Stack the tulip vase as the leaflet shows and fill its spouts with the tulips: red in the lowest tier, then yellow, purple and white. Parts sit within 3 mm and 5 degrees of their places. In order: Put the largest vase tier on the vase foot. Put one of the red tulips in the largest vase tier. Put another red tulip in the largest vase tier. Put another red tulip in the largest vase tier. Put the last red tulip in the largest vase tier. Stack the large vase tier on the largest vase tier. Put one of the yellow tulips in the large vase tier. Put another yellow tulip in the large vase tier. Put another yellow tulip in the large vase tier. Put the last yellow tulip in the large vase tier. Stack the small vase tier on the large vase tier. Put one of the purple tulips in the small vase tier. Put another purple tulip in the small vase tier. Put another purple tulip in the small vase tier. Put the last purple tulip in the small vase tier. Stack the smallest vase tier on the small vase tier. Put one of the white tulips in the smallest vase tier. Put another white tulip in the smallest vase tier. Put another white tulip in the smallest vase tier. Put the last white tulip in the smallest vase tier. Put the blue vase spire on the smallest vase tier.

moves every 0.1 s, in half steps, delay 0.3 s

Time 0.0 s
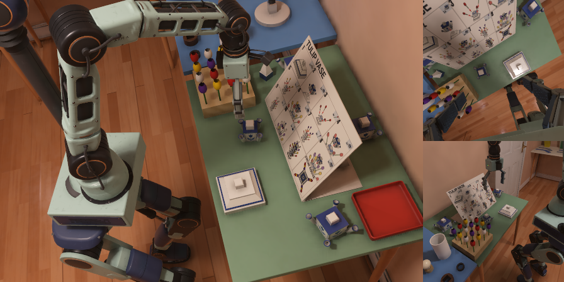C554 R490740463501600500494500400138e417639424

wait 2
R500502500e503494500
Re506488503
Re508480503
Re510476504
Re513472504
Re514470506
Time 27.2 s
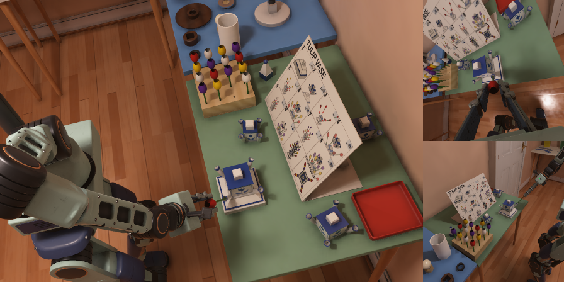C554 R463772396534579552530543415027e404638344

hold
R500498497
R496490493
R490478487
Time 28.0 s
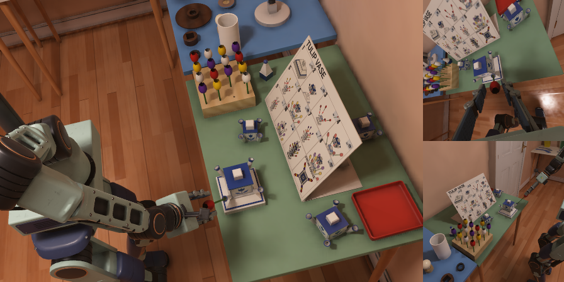C554 R461767393534579551530543415043e401632349

R501434574489484500500
R510454591489484500500
R515472602489484500500
R518486605490484498500
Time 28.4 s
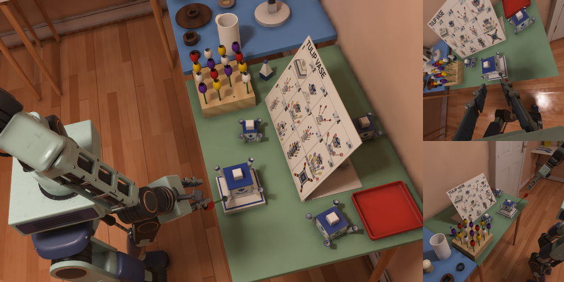C554 R459752401531582549537537415038e396617371

R518496602492486500500
R519502604492486500500
R521506605490486498500
R522508604490486498500
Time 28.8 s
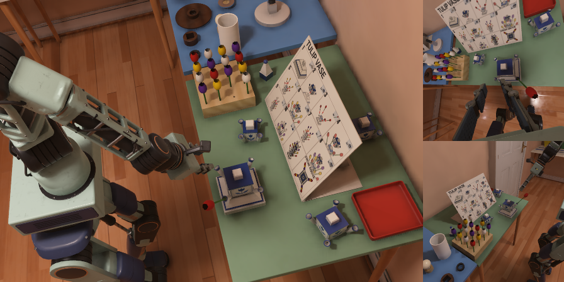C554 R463748426525586544547529417038e399613385

R522510601492488500500
R522510598492488500500
R521510599490486498500e541514563
R519510604490486498500e538516566
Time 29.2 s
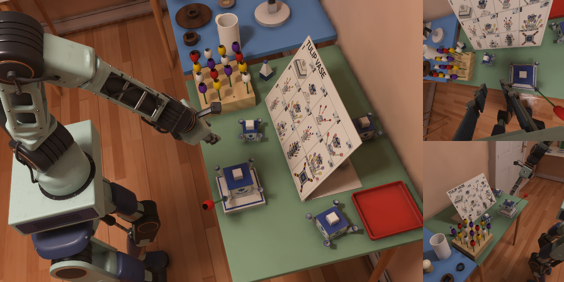C554 R468750446521589540554523419038e409615394

R519508604490488498500e531516576
R518508605490488498500e522518587
R518506605490486498500
R518506605490486498500
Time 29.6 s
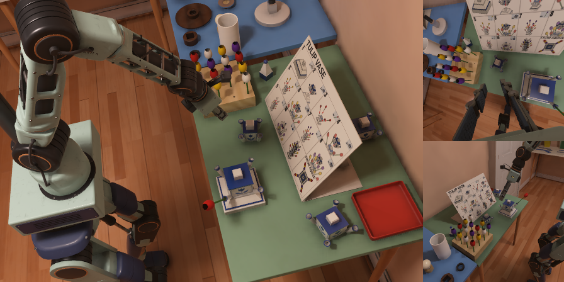C554 R473752471517592534564516425038e417618410

R518506605489486497500
R516508606489486497500
R518510605489486497500
R519514604490484498500
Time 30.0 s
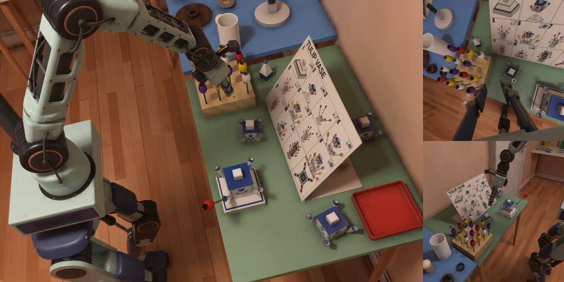C554 R477754494514595528572510431038e420624429

R518518605490484498500
R519522604490486498500
R519526601492486497500
R518528597492488497500
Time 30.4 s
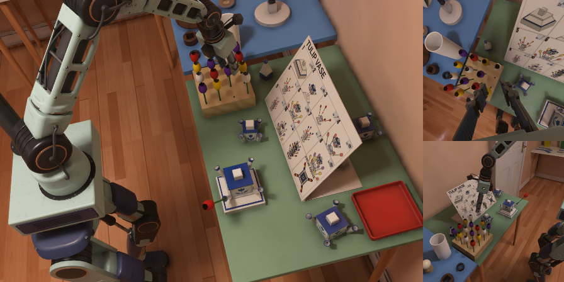C554 R481757516512597521579504439038e424635447

R515528580494490497500
R513526560497494497500
R509518533
R504508513
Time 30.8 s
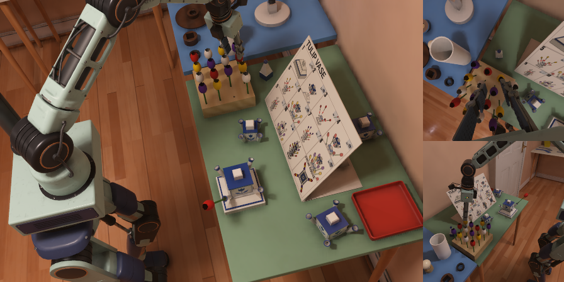C554 R484763535511598516584499446038e427652462

hold
hold
R500500500500498500500
hold
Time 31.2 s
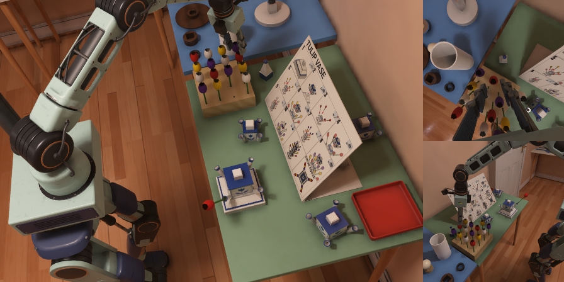C554 R485765538512598516584499446038e428657465

hold
R500518500
R501536501503500500500
R504554504
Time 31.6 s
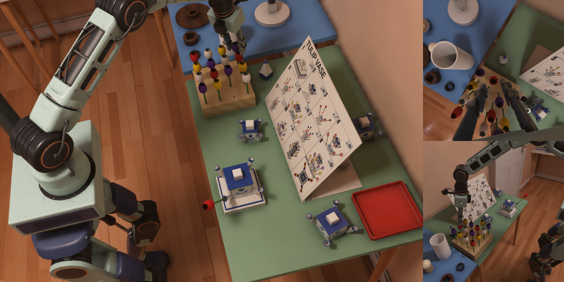C554 R485765538511598516584499446038e428657465

R507558507
R504542507
R503518506
hold
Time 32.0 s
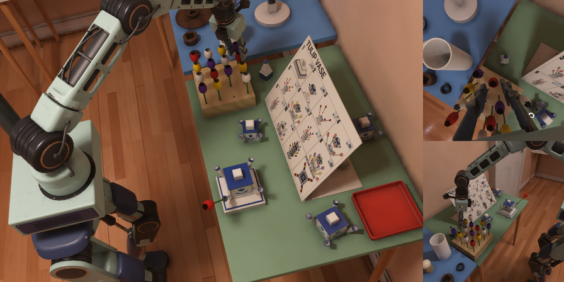C554 R486775539511598517584500446038e430663467

hold
R500500500500498500484
hold
R500500500500500500500
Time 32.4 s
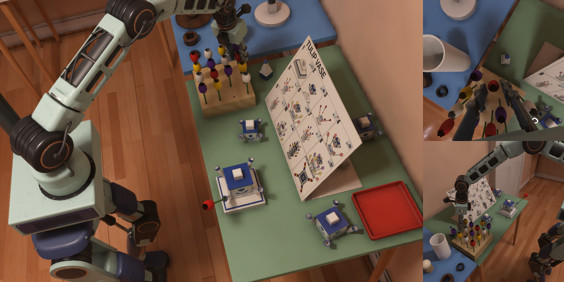C554 R486777539511598517584500446038e431665468

hold
hold
hold
R500496500
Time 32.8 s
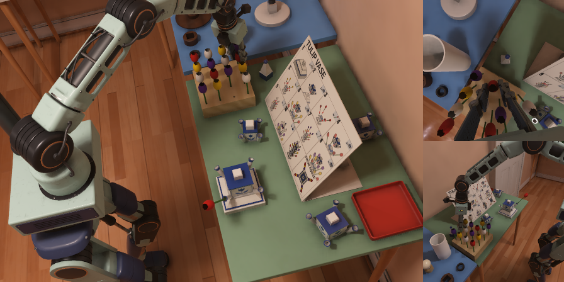C554 R486777539511598517585500447027e431665468

R500484500
R500468500
R500442500
R500418497
R497398489500506506500
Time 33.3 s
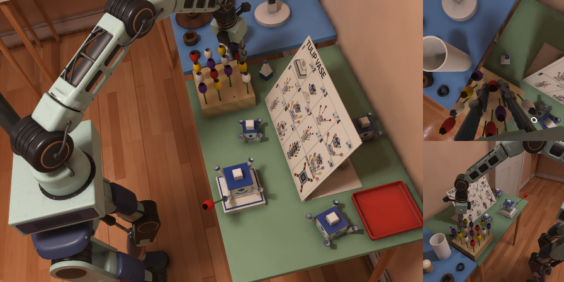C554 R486773539511598517585500447027e430663467

R495394480501512510500
R496398467501514516500
R500406450501516518500
R510420429502518520500
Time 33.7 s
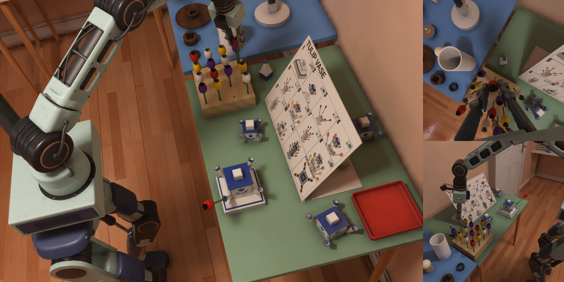C554 R486751536508598518582504442027e428652462

R517442414502520520500
R526466403503518517500
R532486397501516516500
R536500393501514516500
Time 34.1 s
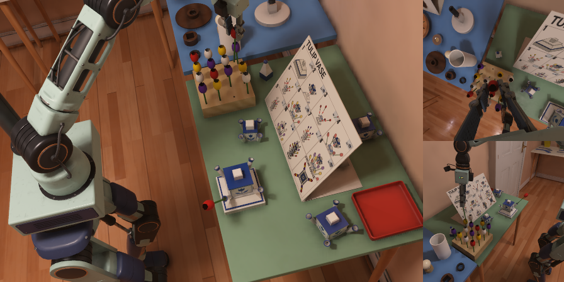C554 R488736520498598519571515432027e429642450

R539508396501512513500
R540514395501512513500e525498457
R540516397501512513500
R542516399501512513500
